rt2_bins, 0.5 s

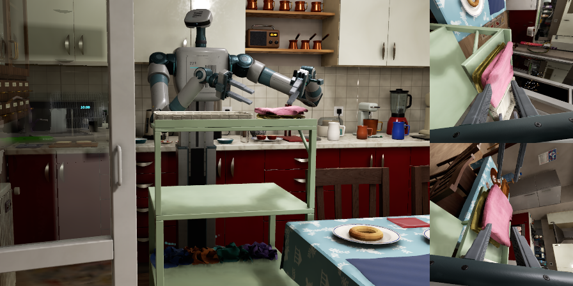R 721 109 1251, 60 70 -37, 52 1 85, 44. L 718 303 1251, 71 -56 -43, 52 0 85, 44. Base. Camera 2793 -467 1301, -97 20 -12, 20 98 1

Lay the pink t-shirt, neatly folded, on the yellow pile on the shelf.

0 112 126 102 130 68 133 167 110 133 102 127 69 125 167 128 128 128
